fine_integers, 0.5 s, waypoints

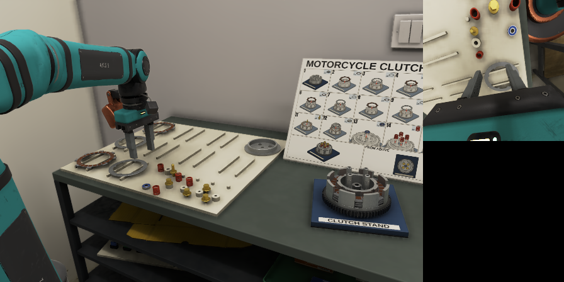R 482 69 938, 0 -1 -100, -96 28 0, 53. Camera -291 -443 1312, 86 35 -37, 35 -94 -6
48205,6898,93847,18795,-25033,130,5252

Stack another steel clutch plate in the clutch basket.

48467,12704,90906,18282,-25487,46,5252
